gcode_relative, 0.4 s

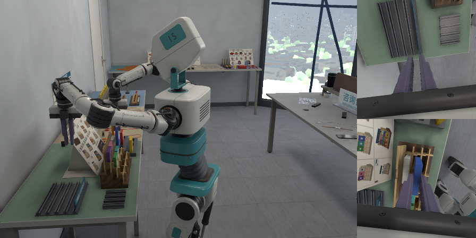R 458 -46 246, 0 0 -100, -91 -42 0, 15. L 451 370 322, 1 -1 -100, -91 -42 -1, 14. Base. Camera -471 1466 864, 33 -89 -31, -94 -34 0

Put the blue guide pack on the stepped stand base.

T1 G91 G1 X0.1 Y0.2 Z-21.0 A0.0 B0.0 C0.0 S0.0
